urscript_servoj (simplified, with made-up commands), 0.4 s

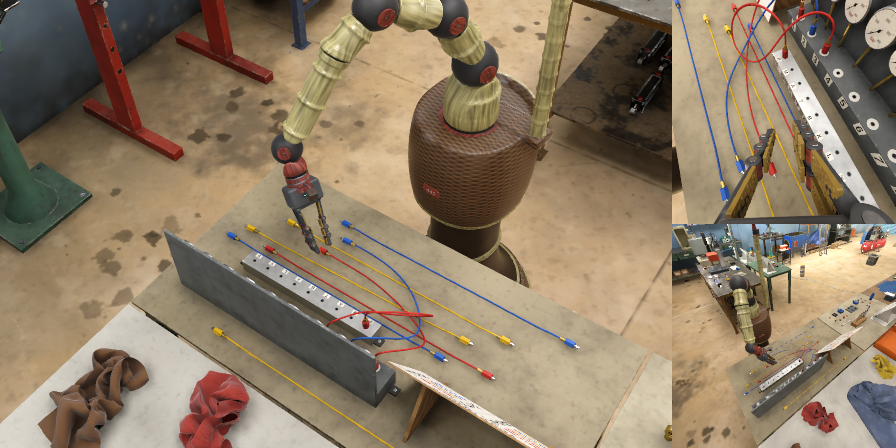R joints 17 28 25 93 42 44 54, 621 -49 142, 12 45 -88, 97 -26 0, 28. Torso joints 277. Base. Camera 1509 977 1792, -44 -48 -76, -69 72 -6
servoj([0.3048, 0.4950, 0.4277, 1.6155, 0.7385, 0.7714, 0.9467])
rq_move(201)
set_torso([0.277])
set_base([0.000, 0.000, 0.0000])

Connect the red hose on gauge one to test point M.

servoj([0.2001, 0.4753, 0.4013, 1.6768, 0.0895, 0.6037, 1.2546])
set_base([0.000, 0.000, 0.0003])
